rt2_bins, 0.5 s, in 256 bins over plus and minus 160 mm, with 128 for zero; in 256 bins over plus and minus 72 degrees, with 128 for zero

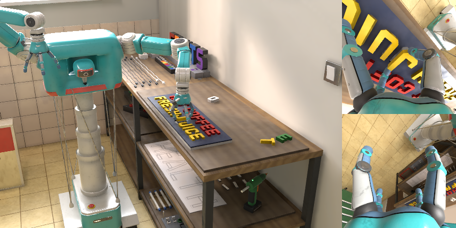R 359 -217 323, 0 0 -100, 0 100 0, 126, tips 0 -73 123, 72 0 123, 0 72 123, -72 0 123. L 549 388 58, 0 -3 -100, -6 -100 3, 55, tips 0 34 123, 98 0 107, 0 -35 123, -98 0 106. Base. Camera 2191 -264 844, -86 31 -40, 35 94 -2

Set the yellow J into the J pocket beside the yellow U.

0 128 128 128 128 128 128 0 128 128 128 128 128 128 128 128 128 128 128 128 128 127 120 129 128 128 173 128 128 128 128 128 128 128 128 128 128 128 128 128 128 128
